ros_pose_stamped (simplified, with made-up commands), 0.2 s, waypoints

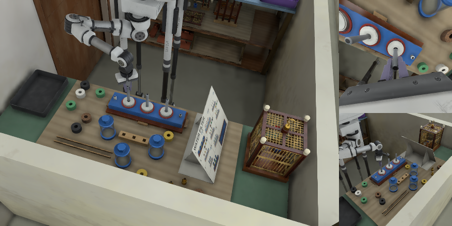R 558 50 191, 0 1 -100, 65 -76 -1, 15. Base. Camera 1562 504 1446, -59 -12 -80, -29 96 7
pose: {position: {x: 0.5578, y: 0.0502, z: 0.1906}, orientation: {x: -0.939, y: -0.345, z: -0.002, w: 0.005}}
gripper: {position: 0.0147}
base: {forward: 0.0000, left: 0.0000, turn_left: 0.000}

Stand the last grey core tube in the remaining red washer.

pose: {position: {x: 0.5586, y: 0.0500, z: 0.1626}, orientation: {x: -0.938, y: -0.346, z: -0.005, w: 0.005}}
gripper: {position: 0.0000}
base: {forward: -0.0006, left: -0.0005, turn_left: -0.001}
